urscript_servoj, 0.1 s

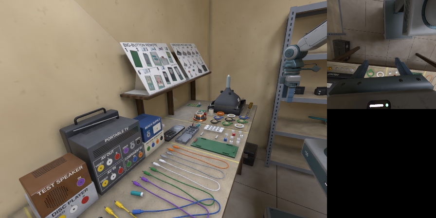R joints 8 -8 -45 130 -7 56 -52, 229 -263 215, 0 0 -100, -4 100 0, 78. Torso joints 432. Base. Camera 465 689 479, 44 -84 -33, -90 -43 -9
servoj([0.1428, -0.1370, -0.7935, 2.2637, -0.1174, 0.9771, -0.9044])
rq_move(74)
set_torso([0.432])
set_base([0.000, 0.000, 0.0000])

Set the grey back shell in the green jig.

servoj([0.0832, -0.0506, -0.7644, 2.2500, -0.0433, 0.9281, -0.9817])
set_base([0.000, 0.000, 0.0001])
